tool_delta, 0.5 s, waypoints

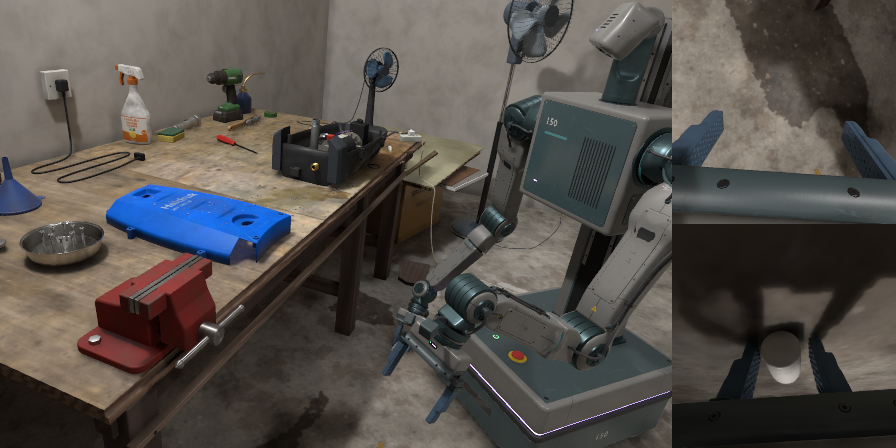R 315 1071 1364, -37 76 -53, 82 0 -57, 44. L 184 631 670, -41 90 -17, -58 -11 81, 110. Camera 1087, 3 41 91, 100 -8 0

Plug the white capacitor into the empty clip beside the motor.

R498499497500500500460 L500500500500500500500
